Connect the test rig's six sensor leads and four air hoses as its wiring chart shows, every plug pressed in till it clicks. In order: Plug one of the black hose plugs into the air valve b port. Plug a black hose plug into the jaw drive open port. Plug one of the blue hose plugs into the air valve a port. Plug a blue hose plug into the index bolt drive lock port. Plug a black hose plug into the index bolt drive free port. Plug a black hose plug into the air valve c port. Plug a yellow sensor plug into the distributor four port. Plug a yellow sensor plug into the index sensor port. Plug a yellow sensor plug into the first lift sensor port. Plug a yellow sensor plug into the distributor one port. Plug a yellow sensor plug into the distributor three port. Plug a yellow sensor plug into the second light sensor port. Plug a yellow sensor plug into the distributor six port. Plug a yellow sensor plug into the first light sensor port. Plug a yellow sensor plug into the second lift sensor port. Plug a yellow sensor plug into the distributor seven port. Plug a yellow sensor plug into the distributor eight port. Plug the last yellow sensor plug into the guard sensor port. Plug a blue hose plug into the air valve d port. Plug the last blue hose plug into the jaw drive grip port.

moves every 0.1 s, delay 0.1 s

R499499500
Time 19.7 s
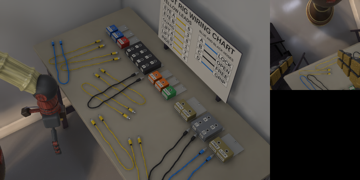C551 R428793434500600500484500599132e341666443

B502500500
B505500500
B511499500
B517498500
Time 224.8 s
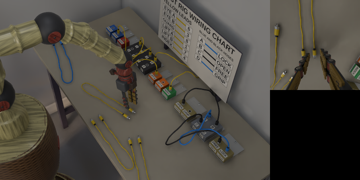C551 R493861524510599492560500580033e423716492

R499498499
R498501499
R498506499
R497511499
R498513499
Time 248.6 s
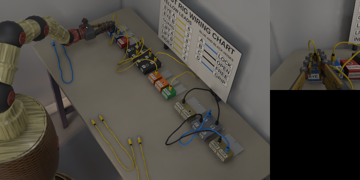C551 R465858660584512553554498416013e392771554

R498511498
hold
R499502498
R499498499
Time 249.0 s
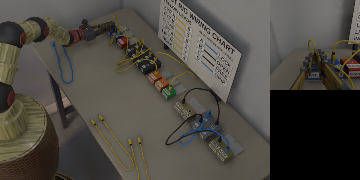C551 R465859660584511553554498416013e392773555

R499497499
hold
hold
R499497498500499500512
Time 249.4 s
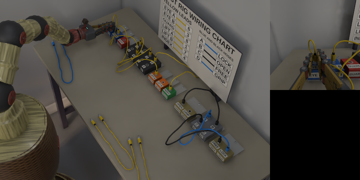C551 R465859660584513553554498416013e392771554

hold
hold
hold
hold
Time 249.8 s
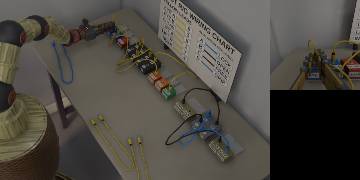C551 R465859660583513554555498416014e392771554

hold
hold
hold
R494496495
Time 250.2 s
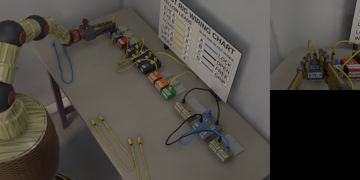C551 R465859660583513554555498416025e392770554

R484494489
R475484483498499499500
R471470480494495497500
R473458481488491494500
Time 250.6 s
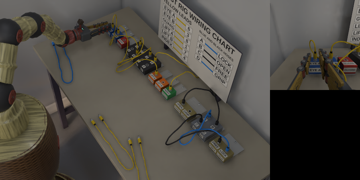C551 R458855655582513555556495417025e389765552

R476455482483488492500
R483459479480487490508
R491468472479487489500
R498478465478487488500
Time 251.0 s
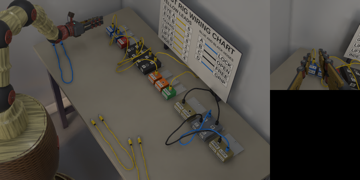C551 R449838647573519565568469433025e387741543

R503486463477487487500
R506491463477487486500
R507494464478487485500
R507497466478487484500
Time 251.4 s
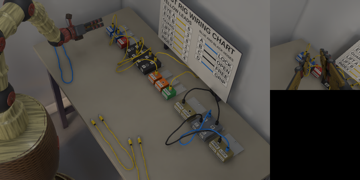C551 R450833632564529571569439462033e390724531

R507498467478487484500
R508499469479486484500
R508499470479486484500
R508500471480486483500
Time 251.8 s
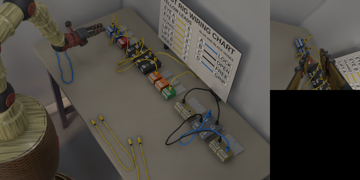C551 R453833618557538573557418498033e394715522

R507500472480485483500
R506502472480485483500
R507500473481485483500
R507501473481485483500
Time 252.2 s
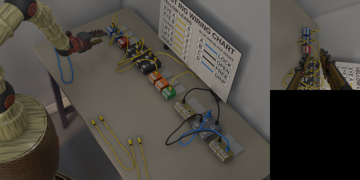C551 R456834607552546572531411534033e398709515

R508501474482485483500
R508501474482485483500
R508502472480485483500
R509501470479486484500
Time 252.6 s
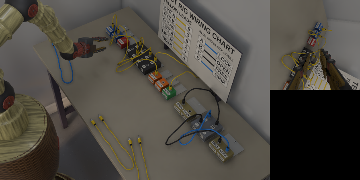C551 R459835596548553570499421561033e401705509

R511502466479488485500
R512502464478488486500
R512502463477487487500
R512502463477486489500
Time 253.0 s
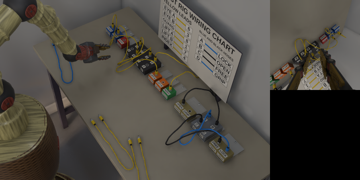C551 R464836581547564561470447579033e402699502

R513502463478486489500
R513503462478485490500
R514503462477484491500
R514502462478483493500
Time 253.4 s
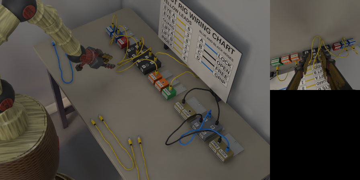C551 R469838566545575548446480582033e403695497

R515502462478483494500
R516502461478482495500
R516502461479481496500
R516503459480481497500
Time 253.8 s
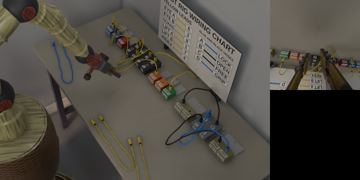C551 R475840550540585534425509565033e406691492

R517503458481480499500
R518503457481480500500e517500494
R519503458483481502500e518502493
R519503458485481503500
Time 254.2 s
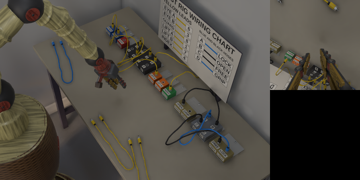C551 R481842534533592521409524535033e411689489

R520503456486480504500
R520506452486479505500
R522506450488479506500
R522508447490483508500
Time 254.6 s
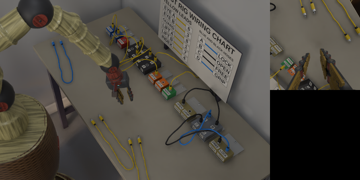C551 R489844515521597510402521501033e419690484

R522510444496490509500
R522512442500497510500
R522514442503499509500
R519516447504499507500
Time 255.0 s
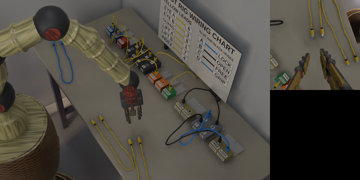C551 R499849492505599509401507487033e431695475

R514521458502498505500
R510522472501496503500
R505521487500496501500
R501516496499497500500
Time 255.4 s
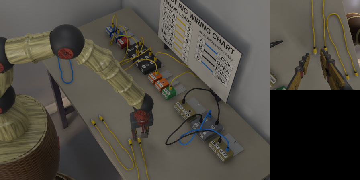C551 R505858476497599514402500482033e443704465

R498508500499498499500
hold
R499498500
hold
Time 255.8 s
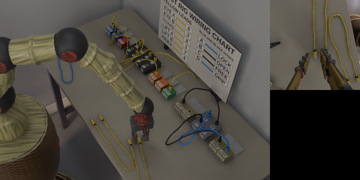C551 R504862476497599513402500480033e445707464

hold
hold
R500499501
hold
R499499500
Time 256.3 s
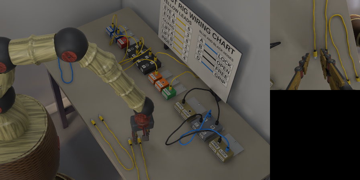C551 R505862476497599513402500480033e445707465

hold
hold
R499505500
R498512500
R498516500
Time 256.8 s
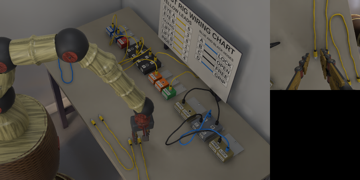C551 R505864476497599513402500480033e446708465

R499514500
R499511500
R499507500
hold
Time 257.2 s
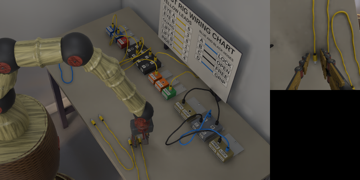C551 R504870476497599513402500480033e449713465

hold
R499502499501499500467
hold
hold
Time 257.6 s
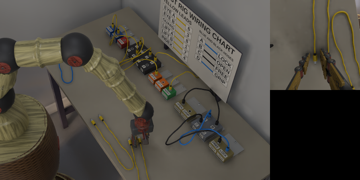C551 R504870476497599513402499480033e449713465

hold
hold
R502501500
hold
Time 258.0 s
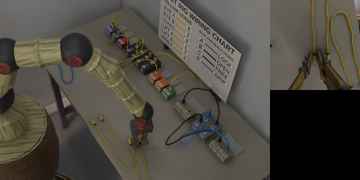C551 R504870476496599513402499480014e450714465

hold
hold
R500500500500500499500
R500498500
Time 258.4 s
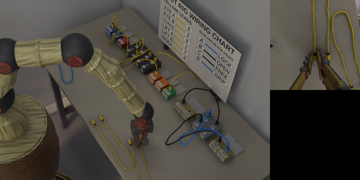C551 R504870476497599513402499480013e450714465

R500494500
R499488499
R498483499
R498482499
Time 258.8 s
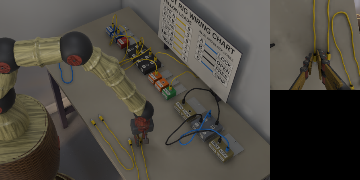C551 R505868476497599513402500480013e448712465

R498485500
R500490500
R500495500
hold
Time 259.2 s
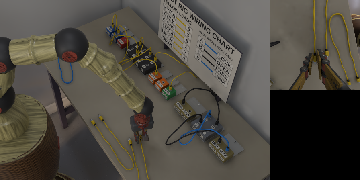C551 R504863476497599513402500480013e446708465

hold
R501489506499497501500
R503480514496493503500
R507473525492488505500
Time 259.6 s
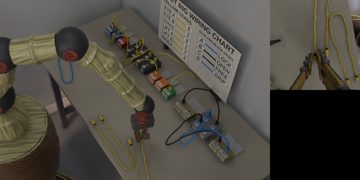C551 R505860478496599512403499477013e446707466

R509472533489485506500
R510473538486482506500
R510476539484480506500
R509479538483479504500
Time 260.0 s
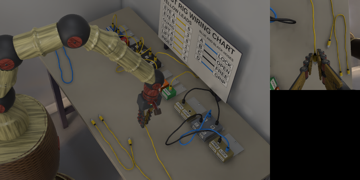C551 R509849492487599492411485456013e446705478

R508481536482479501500
R505483534481479498500
R504484533481479495500
R504485533482479492500
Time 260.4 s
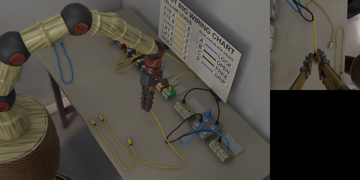C551 R513842507493592462428469438013e446709496

R504486532483479490500
R502487530485479487500
R502487529486479485500
R501487529488479483500
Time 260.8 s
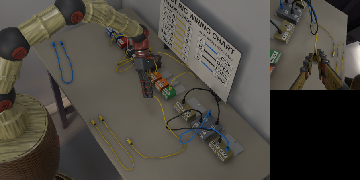C551 R515837521521579443444462426013e439711511

R501488528490479482500
R501489528493479480500
R501489527496479480500
R501490528499479479500
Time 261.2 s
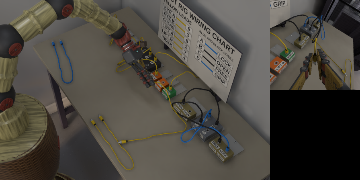C551 R516832534558560445458465416013e429712520

R502490528501479479500
R502492529503479480500
R504494531505479480500
R508502532508479481500
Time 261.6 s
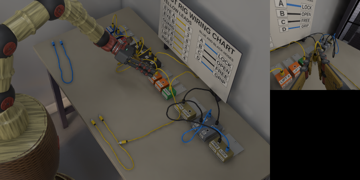C551 R518828547586539468476476406013e421715522

R512512531510480483500
R518524520510483486500
R522532509509486489500
R520535500508490492500
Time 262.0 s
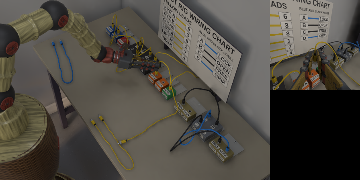C551 R525835559598520495497492400013e422727523

R516533497506493495500
R509528495503497497500
R504523495501499499500
R501517496
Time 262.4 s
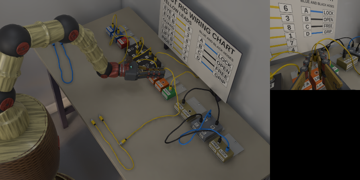C551 R531848560599512505505499400013e430744523

R500511497
R499505497
hold
hold
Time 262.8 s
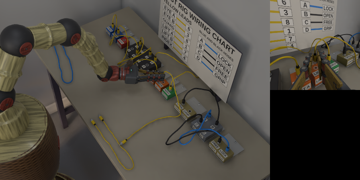C551 R531853559599513505505499400013e431749524

hold
hold
hold
hold
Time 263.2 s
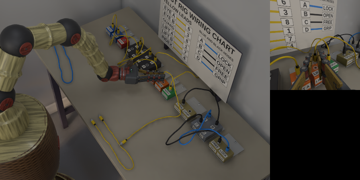C551 R531853559599513505505499400013e431749524

R499498498
hold
hold
hold
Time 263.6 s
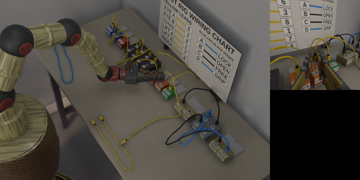C551 R531853559599513505505499400013e431749523

hold
R500502499
R500505499499500499500
R500506499
R500503499
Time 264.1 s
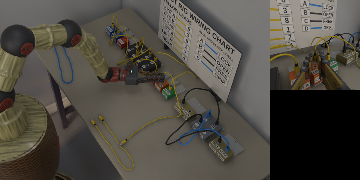C551 R531855559599512505505498400013e432751524

R499502499
R499501499
R499503499
R499505499
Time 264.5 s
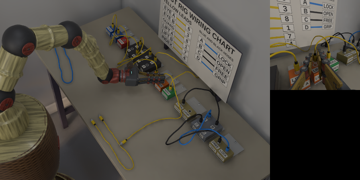C551 R531857559599512505505498400013e432753524

R499506499
R498508499
R498509499
R498511499
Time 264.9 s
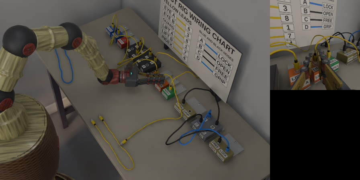C551 R531858559599510504505498400013e433755525

hold
R498506498
R498502498
R499497498
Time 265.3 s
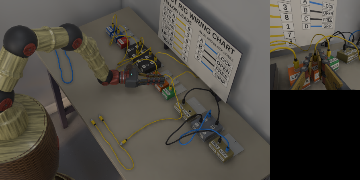C551 R531859559599510504505497400013e433756525

hold
hold
R498497499500500500512
hold
hold
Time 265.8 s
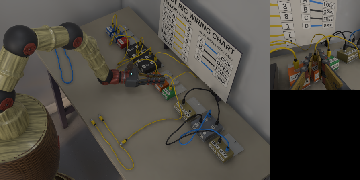C551 R531859559599512505505497400013e433754525

hold
hold
hold
hold
